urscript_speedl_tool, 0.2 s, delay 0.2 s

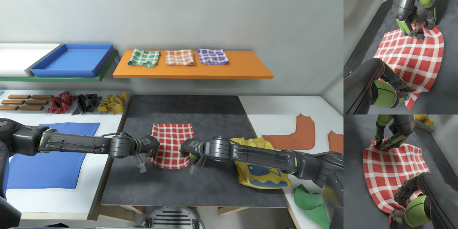R 75 595 258, 1 100 -1, -69 2 72, 18, tips 15 30 125, 24 64 125, 6 62 125, -9 40 66, -21 39 59. L -88 594 270, -1 100 0, -72 -1 -70, 0, tips 14 -36 126, 24 -47 125, 5 -49 126, -10 -43 56, -22 -42 51. Base. Camera 610, 0 75 66, 100 0 0

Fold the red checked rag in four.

speedl(in_tool([0.000, 0.010, -0.001, 0.00, 0.00, 0.00]), a=5) # right
rq_move(246) # right
set_thumb([0.000, 0.007, 0.002]) # right
set_index([0.000, -0.017, 0.002]) # right
set_middle([0.000, -0.016, 0.001]) # right
set_ring([0.000, 0.000, 0.000]) # right
set_little([0.000, 0.000, 0.000]) # right
speedl(in_tool([0.000, 0.000, 0.000, 0.00, 0.00, 0.00]), a=5) # left
rq_move(255) # left
set_thumb([0.000, 0.000, 0.000]) # left
set_index([0.000, 0.000, 0.000]) # left
set_middle([0.000, 0.000, 0.000]) # left
set_ring([0.000, 0.000, 0.000]) # left
set_little([0.000, 0.000, 0.000]) # left
set_base([0.000, 0.000, 0.00])
